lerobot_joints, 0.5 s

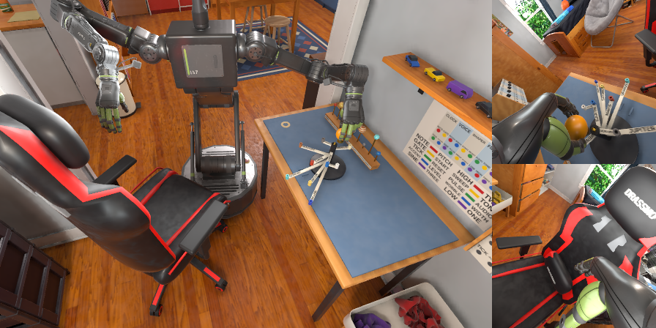R joints -1 120 8 136 83 -50 61, 380 -289 989, 0 0 -100, 100 0 0, 96, tips 15 -12 123, 21 106 124, 4 106 125, -13 107 122, -28 104 102. L joints -5 65 35 95 76 -83 -17, 402 547 910, 1 0 -100, -99 15 -1, 43, tips 15 -17 124, 24 -75 125, 6 -76 125, -10 -43 56, -22 -42 51. Torso joints 338. Base. Camera 1181 142 1604, -67 2 -74, 4 100 -1
{"right_j1.pos": -0.6, "right_j2.pos": 120.3, "right_j3.pos": 8.3, "right_j4.pos": 136.3, "right_j5.pos": 83.4, "right_j6.pos": -50.3, "right_j7.pos": 61.2, "right_grip.pos": 100, "right_thumb_x.pos": 14.9, "right_thumb_y.pos": -12.1, "right_thumb_z.pos": 123.1, "right_index_x.pos": 21.1, "right_index_y.pos": 105.7, "right_index_z.pos": 124.2, "right_middle_x.pos": 4.0, "right_middle_y.pos": 106.3, "right_middle_z.pos": 125.3, "right_ring_x.pos": -12.5, "right_ring_y.pos": 106.7, "right_ring_z.pos": 121.6, "right_little_x.pos": -28.1, "right_little_y.pos": 104.4, "right_little_z.pos": 102.2, "left_j1.pos": -5.2, "left_j2.pos": 65.3, "left_j3.pos": 34.7, "left_j4.pos": 95.2, "left_j5.pos": 75.9, "left_j6.pos": -82.6, "left_j7.pos": -16.7, "left_grip.pos": 45, "left_thumb_x.pos": 15.0, "left_thumb_y.pos": -17.4, "left_thumb_z.pos": 124.3, "left_index_x.pos": 23.7, "left_index_y.pos": -74.6, "left_index_z.pos": 125.3, "left_middle_x.pos": 6.4, "left_middle_y.pos": -76.2, "left_middle_z.pos": 125.4, "left_ring_x.pos": -10.1, "left_ring_y.pos": -43.0, "left_ring_z.pos": 55.8, "left_little_x.pos": -22.0, "left_little_y.pos": -42.2, "left_little_z.pos": 50.8, "t1.pos": 338.5, "forward.pos": 0.0, "left.pos": 0.0, "turn_left.pos": 0.0}

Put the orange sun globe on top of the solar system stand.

{"right_j1.pos": -0.6, "right_j2.pos": 120.2, "right_j3.pos": 8.3, "right_j4.pos": 136.3, "right_j5.pos": 83.4, "right_j6.pos": -50.3, "right_j7.pos": 61.2, "right_grip.pos": 100, "right_thumb_x.pos": 14.9, "right_thumb_y.pos": -12.0, "right_thumb_z.pos": 123.1, "right_index_x.pos": 21.1, "right_index_y.pos": 105.6, "right_index_z.pos": 124.2, "right_middle_x.pos": 3.9, "right_middle_y.pos": 106.3, "right_middle_z.pos": 125.3, "right_ring_x.pos": -12.6, "right_ring_y.pos": 106.7, "right_ring_z.pos": 121.6, "right_little_x.pos": -28.2, "right_little_y.pos": 104.3, "right_little_z.pos": 102.2, "left_j1.pos": -5.8, "left_j2.pos": 64.9, "left_j3.pos": 35.5, "left_j4.pos": 96.4, "left_j5.pos": 75.5, "left_j6.pos": -83.0, "left_j7.pos": -16.2, "left_grip.pos": 29, "left_thumb_x.pos": 16.9, "left_thumb_y.pos": -39.4, "left_thumb_z.pos": 119.4, "left_index_x.pos": 22.8, "left_index_y.pos": -63.3, "left_index_z.pos": 123.4, "left_middle_x.pos": 6.3, "left_middle_y.pos": -64.7, "left_middle_z.pos": 122.5, "left_ring_x.pos": -10.2, "left_ring_y.pos": -43.3, "left_ring_z.pos": 55.7, "left_little_x.pos": -21.3, "left_little_y.pos": -41.4, "left_little_z.pos": 51.4, "t1.pos": 338.5, "forward.pos": 0.0, "left.pos": 0.0, "turn_left.pos": 0.0}
